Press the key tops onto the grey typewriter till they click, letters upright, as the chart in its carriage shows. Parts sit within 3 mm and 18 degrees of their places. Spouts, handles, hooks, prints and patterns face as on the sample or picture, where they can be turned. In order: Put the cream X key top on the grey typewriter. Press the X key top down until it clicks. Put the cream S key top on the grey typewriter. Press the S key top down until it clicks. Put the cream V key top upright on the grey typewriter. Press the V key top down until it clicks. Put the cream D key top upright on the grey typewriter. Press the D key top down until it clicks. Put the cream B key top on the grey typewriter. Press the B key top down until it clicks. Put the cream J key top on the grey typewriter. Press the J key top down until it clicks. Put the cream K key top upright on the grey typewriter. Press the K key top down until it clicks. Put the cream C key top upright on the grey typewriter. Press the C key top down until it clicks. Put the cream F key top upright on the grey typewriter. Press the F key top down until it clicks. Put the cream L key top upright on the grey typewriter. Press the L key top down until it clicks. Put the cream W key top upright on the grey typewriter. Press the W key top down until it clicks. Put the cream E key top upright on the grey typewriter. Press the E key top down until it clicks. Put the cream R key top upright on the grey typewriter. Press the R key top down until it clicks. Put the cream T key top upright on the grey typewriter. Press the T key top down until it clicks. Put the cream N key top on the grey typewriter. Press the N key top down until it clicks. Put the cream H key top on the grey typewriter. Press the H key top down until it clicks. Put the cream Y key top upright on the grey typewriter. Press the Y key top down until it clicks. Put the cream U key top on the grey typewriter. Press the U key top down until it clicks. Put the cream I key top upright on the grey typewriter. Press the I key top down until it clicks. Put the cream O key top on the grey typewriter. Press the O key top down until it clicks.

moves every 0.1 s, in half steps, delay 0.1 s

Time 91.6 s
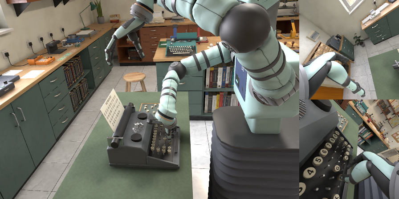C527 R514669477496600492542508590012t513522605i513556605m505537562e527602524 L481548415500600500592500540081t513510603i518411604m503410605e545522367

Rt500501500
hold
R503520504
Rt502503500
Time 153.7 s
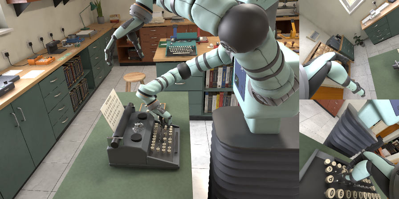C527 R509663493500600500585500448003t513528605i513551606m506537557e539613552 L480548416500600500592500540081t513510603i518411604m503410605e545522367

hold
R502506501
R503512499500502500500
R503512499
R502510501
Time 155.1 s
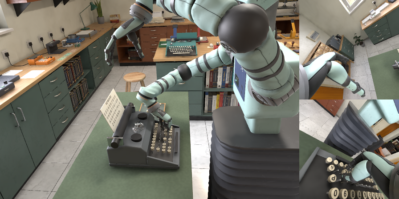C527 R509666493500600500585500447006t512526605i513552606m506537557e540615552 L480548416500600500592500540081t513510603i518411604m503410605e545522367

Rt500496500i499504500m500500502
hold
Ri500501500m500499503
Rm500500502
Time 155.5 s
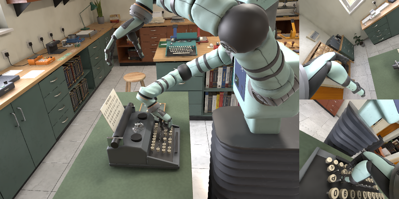C527 R509666493500600500585500447011t512523605i513556606m506536559e540615552 L480548416500600500592500540081t513510603i518411604m503410605e545522367

R505490498m500500502
R507476495502500501500
R512476490504500505500m499500501
R518488482506500510500
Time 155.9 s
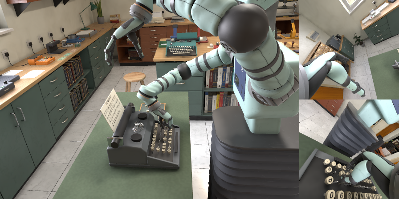C527 R509663492499600501585501447011t512522605i513556606m506536561e539613552 L480548416500600500592500540081t513510603i518411604m503410605e545522367

R518498482504500509500
R512500490
hold
hold
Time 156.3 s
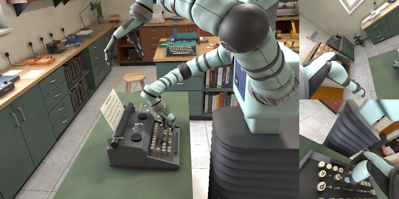C527 R512663489494600503585507447011t512522605i513556606m505536562e539614552 L480548416500600500592500540081t513510603i518411604m503410605e545522367

hold
R503504506
R506512510
R505516507
R503516504t501500500
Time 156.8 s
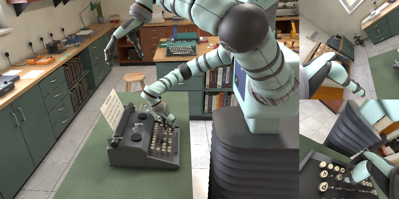C527 R512665490494600503585507447011t512522605i513556606m505536562e541615553 L480548416500600500592500540081t513510603i518411604m503410605e545522367

R504516502
R504520502t500502500
R502520501
Rt501504500
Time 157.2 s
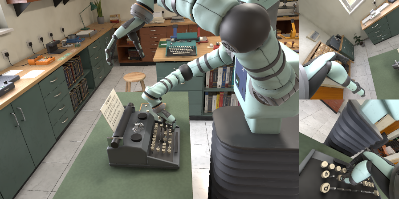C527 R512666490493600504584508447014t512520605i513556606m505536562e541615553 L481548416500600500592500540081t513510603i518411604m503410605e545522367

R501520503
Rt501505500
R503516504t500505500
R503500504
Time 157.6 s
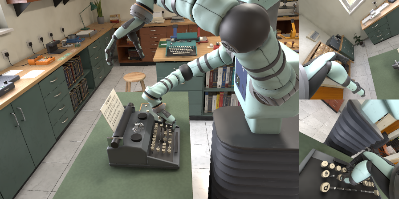C527 R512666490492600504584509447013t513521604i513556606m505536562e541615553 L480548416500600500592500540081t513510603i518411604m503410605e545522367

R503482511498506495500t500505500e503498511
R504470545497524496500i500500499e525494547
R506466582496544500500t501500500
R509478607494558499500t500498500
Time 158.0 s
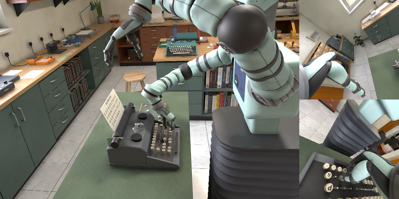C527 R512662497494600504577507437008t513526605i513556605m505536562e547614564 L479548415500600500592500540081t513510603i518411604m503410605e545522367

R506490618494564499500t500497500
R487500620495568497500m500500501
R466508611496570498500
R441518595496570498500
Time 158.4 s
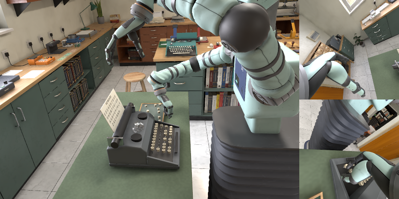C527 R511661523497600502537503407011t513523605i513556605m505536562e564611581 L480548416500600500592500540081t513510603i518411604m503410605e545522367

R420526582496568498500
R413528574498566499500
R415528571500564500500
R424524562500556500500
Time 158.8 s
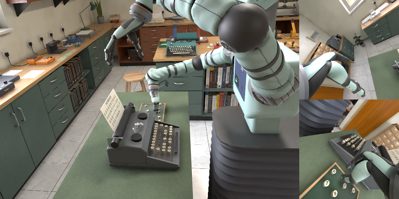C527 R493667541500600500486500401011t513522605i513556605m505536563e564613579 L480548416500600500592500540081t513510603i518411604m503410605e545522367

R437522551500546500500
R458522532502532501500
R476520515502518501500
R489510503
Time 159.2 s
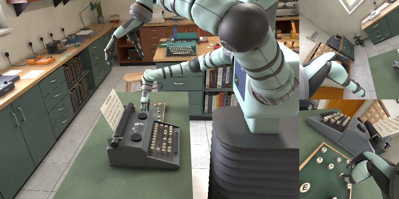C527 R482673552501600499457500410011t513522605i513556605m505536563e560615576 L480548416500600500592500540081t513510603i518411604m503410605e545522367

R498502499
hold
hold
hold
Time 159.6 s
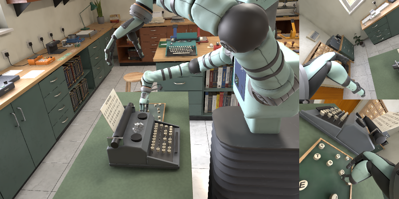C527 R481674552500600500456500410011t513522605i513556605m505536563e560615575 L480548416500600500592500540081t513510603i518411604m503410605e545522367

hold
hold
R500496496
R501496494
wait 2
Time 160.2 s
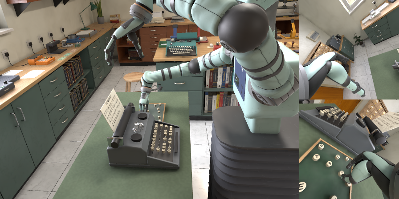C527 R481674551500600500456500410011t513522605i513556605m505536563e559615575 L480548416500600500592500540081t513510603i518411604m503410605e545522367

hold
R503508499
R501520498
R501520498
R503514499
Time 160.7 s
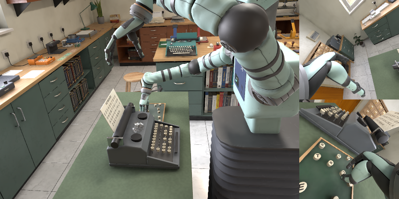C527 R481677551500600500456500410011t513522605i513556605m505536563e559617573 L480548416500600500592500540081t513510603i518411604m503410605e545522367

R503508499
hold
hold
hold
